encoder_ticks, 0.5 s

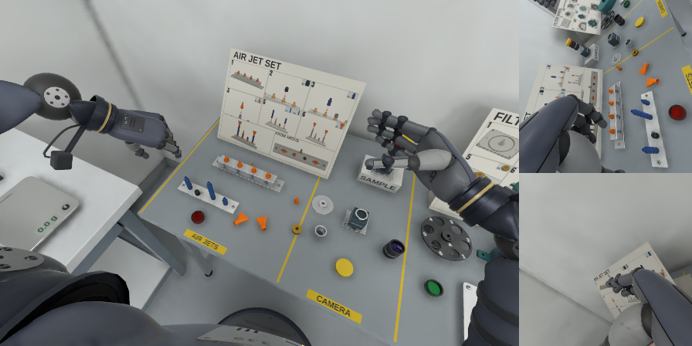R joints 4 18 4 140 -116 61 -109, 429 -86 1225, 8 100 -3, 100 -8 -6, 96, tips 15 -12 123, 21 106 124, 4 106 125, -13 107 122, -28 104 102. L joints 25 98 -38 122 114 -41 -64, 411 341 1069, 26 8 -96, -29 96 0, 42, tips 15 -5 124, 15 -81 126, 6 -43 74, -10 -40 66, -21 -39 60. Torso joints 799. Base. Head 16 54. Camera 120 20 1501, 56 16 -81, 27 -96 0
2094,2249,2094,3645,728,2743,806,96,15,-12,123,21,106,124,4,106,125,-13,107,122,-28,104,102,2335,3165,1617,3441,3345,1579,1318,42,15,-5,124,15,-81,126,6,-43,74,-10,-40,66,-21,-39,60,799,0,0,2048,2227,2663

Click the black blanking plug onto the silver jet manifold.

2094,2249,2094,3644,729,2743,806,96,15,-12,123,21,106,124,4,106,125,-13,107,122,-28,104,102,2310,3031,1619,3359,3294,1504,1342,20,15,-21,125,15,-69,126,6,-43,74,-10,-41,67,-21,-39,60,799,0,0,2048,2227,2663
